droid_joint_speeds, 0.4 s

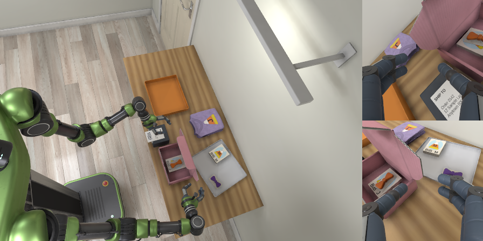R joints 16 31 59 64 -106 16, 708 -192 973, 58 60 -56, 72 -69 0, 50, tips 0 -34 145, 12 33 147, -12 33 147. L joints 13 12 95 44 -100 11, 656 205 988, 78 -34 -53, -61 -62 -50, 50, tips 0 34 145, 12 -32 147, -12 -33 146. Torso joints 692. Base. Camera 413 -317 2368, 23 35 -91, 94 -32 12

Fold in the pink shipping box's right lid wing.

[-0.06, 0.13, -0.23, -0.01, 0.10, -0.07, 0.60, 0.000, 0.000, 0.000, 0.000, 0.000, 0.000, 0.000, 0.000, 0.000, 0.05, 0.64, -1.13, 0.43, -0.08, 0.04, 0.60, 0.000, 0.000, 0.000, 0.000, 0.000, 0.000, 0.000, 0.000, 0.000, 0.000, 0.000, 0.000, 0.000]
